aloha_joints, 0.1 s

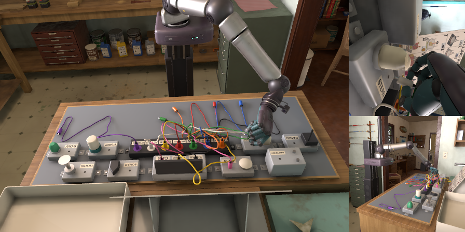R joints -29 80 22 53 84 -70 -117, 673 251 971, 14 -75 -64, 99 15 3, 1, tips 17 36 106, 19 60 107, 6 45 62, -10 43 56, -22 42 51. Torso joints 862. Base. Camera 1318 32 1708, -73 -5 -68, 0 100 -6
[-0.503, 1.404, 0.378, 0.930, 1.465, -1.217, -2.040, 0.01, 0.017, 0.036, 0.106, 0.019, 0.060, 0.107, 0.006, 0.045, 0.062, -0.010, 0.043, 0.056, -0.022, 0.042, 0.051, 0.862, 0.000, 0.000, 0.000]

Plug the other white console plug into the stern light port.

[-0.505, 1.413, 0.376, 0.928, 1.462, -1.216, -2.034, 0.00, 0.019, 0.052, 0.096, 0.021, 0.045, 0.098, 0.006, 0.045, 0.062, -0.010, 0.044, 0.055, -0.021, 0.042, 0.051, 0.862, 0.000, 0.000, 0.000]
